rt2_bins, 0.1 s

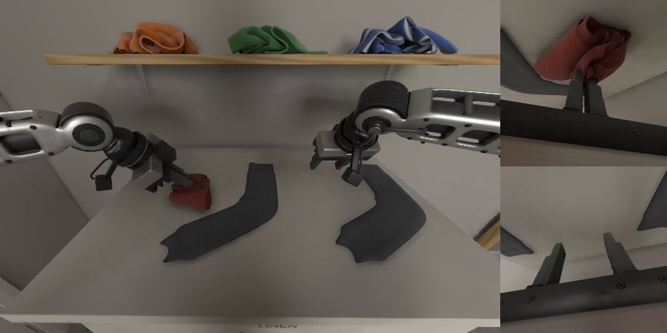R 521 -197 879, 57 -1 -82, 1 100 0, 55. L 480 154 860, 42 -44 -80, 90 34 28, 5. Base. Head 0 32. Camera 129 0 1119, 85 0 -53, 0 -100 0

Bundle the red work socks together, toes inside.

0 128 128 128 128 128 128 128 126 128 125 130 127 128 244 128 128 128 128 128
